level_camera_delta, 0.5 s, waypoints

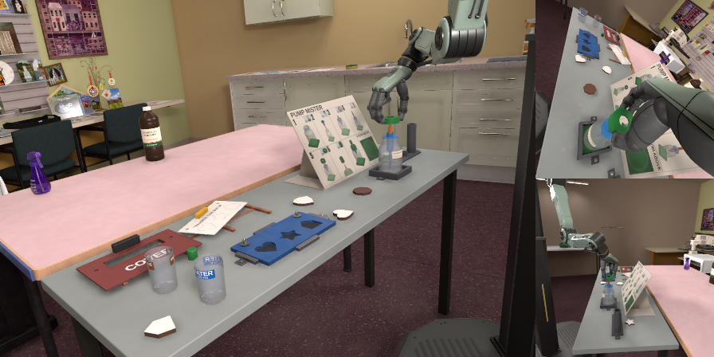R 384 260 1363, 0 100 0, -98 0 -20, 51, tips 20 20 148, 31 90 150, 8 90 150, -13 52 67. Base. Camera 458, -3 31 95, 100 9 0

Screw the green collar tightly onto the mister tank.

R500526499500500500485t502526495i499487498m500487497r500500500 B500500500
